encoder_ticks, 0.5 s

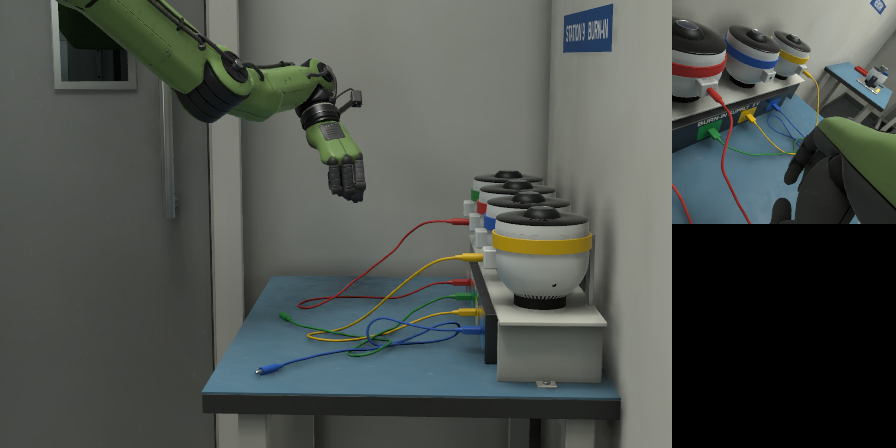R joints 29 37 59 -115 131, 418 -557 168, 6 -11 -99, -91 -42 -1, 7, tips 18 31 106, 18 63 107, 6 43 75, -10 40 66. Torso joints 847. Base. Camera -1286 -725 406, 98 11 -16, 11 -99 -1
2381,2471,2720,744,3543,7,18,31,106,18,63,107,6,43,75,-10,40,66,847,0,0,2048

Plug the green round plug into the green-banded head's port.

2384,2470,2715,745,3543,8,18,31,106,18,63,107,6,43,75,-10,40,66,847,0,0,1957
